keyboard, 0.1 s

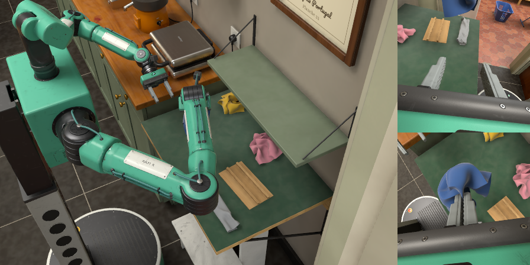R -71 1158 1223, -2 82 57, 100 0 3, 3. L -213 1269 1422, 44 40 -80, -88 0 -48, 59. Base. Camera 1504, -4 72 69, 100 5 0

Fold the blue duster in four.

R> f16 k1 q1 x1
